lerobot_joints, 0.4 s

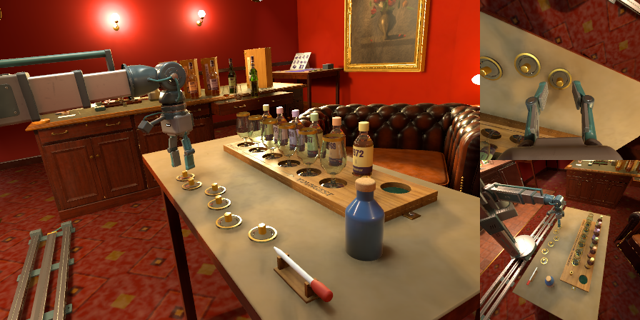R joints 49 91 78 74 0 -91 -21, 449 -463 51, 0 0 -100, 48 88 0, 44. Torso joints 575. Base. Camera -310 -791 309, 93 21 -31, 19 -98 -9
{"j1.pos": 49.1, "j2.pos": 91.3, "j3.pos": 77.6, "j4.pos": 73.9, "j5.pos": -0.2, "j6.pos": -91.3, "j7.pos": -20.6, "grip.pos": 46, "t1.pos": 575.0, "forward.pos": 0.0, "left.pos": 0.0, "turn_left.pos": 0.0}

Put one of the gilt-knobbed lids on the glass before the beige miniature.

{"j1.pos": 49.2, "j2.pos": 89.2, "j3.pos": 77.3, "j4.pos": 73.6, "j5.pos": -0.1, "j6.pos": -89.2, "j7.pos": -20.7, "grip.pos": 33, "t1.pos": 575.0, "forward.pos": 0.1, "left.pos": 0.0, "turn_left.pos": 0.0}
